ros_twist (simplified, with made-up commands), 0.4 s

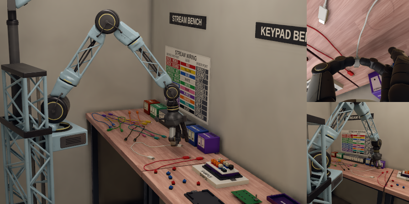R 560 -343 57, 8 -8 -99, 81 59 1, 11, tips 0 -20 158, 30 95 175, 0 14 160, -30 97 176. Base. Camera -902 -2156 818, 57 79 -23, 81 -59 1

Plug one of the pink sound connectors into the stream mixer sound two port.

twist: {linear: {x: -0.124, y: -0.013, z: -0.064}, angular: {x: 0.00, y: -0.01, z: -0.43}}
gripper: {position: 0.000}
thumb: {thumb_x: 0.000, thumb_y: 0.000, thumb_z: 0.000}
index: {index_x: 0.000, index_y: 0.000, index_z: 0.000}
middle: {middle_x: 0.000, middle_y: 0.000, middle_z: 0.000}
ring: {ring_x: 0.000, ring_y: 0.000, ring_z: 0.000}
cmd_vel: {linear: {x: 0.000, y: 0.000}, angular: {z: 0.000}}
